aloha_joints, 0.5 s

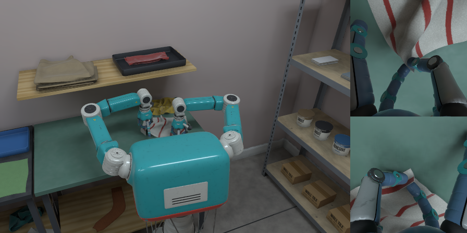R joints 95 46 -68 115 95 -93 14, 408 -103 807, 3 -1 -100, 26 96 0, 3, tips 0 -11 117, 91 0 113, 0 6 115, -87 0 116. L joints 105 43 -70 100 -82 94 -3, 465 82 864, 9 1 -100, 13 -99 1, 0, tips 0 7 120, 76 0 122, 0 -6 119, -76 0 122. Torso joints 244. Base. Camera -930 257 1858, 81 -20 -55, -24 -97 0
[1.824, 0.757, -1.229, 1.747, -1.428, 1.634, -0.047, 0.00, 0.000, 0.007, 0.120, 0.076, 0.000, 0.122, 0.000, -0.006, 0.119, -0.076, 0.000, 0.122, 1.662, 0.808, -1.195, 2.002, 1.652, -1.620, 0.244, 0.03, 0.000, -0.011, 0.117, 0.091, 0.000, 0.113, 0.000, 0.006, 0.115, -0.087, 0.000, 0.116, 0.244, 0.000, 0.000, 0.000]

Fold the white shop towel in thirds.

[1.824, 0.756, -1.229, 1.744, -1.429, 1.633, -0.049, 0.00, 0.000, -0.004, 0.114, 0.075, 0.000, 0.122, 0.000, 0.010, 0.109, -0.076, 0.000, 0.122, 1.662, 0.806, -1.195, 1.996, 1.652, -1.620, 0.240, 0.38, 0.000, -0.053, 0.125, 0.096, 0.000, 0.109, 0.000, 0.019, 0.124, -0.096, 0.000, 0.109, 0.244, 0.000, 0.000, 0.000]
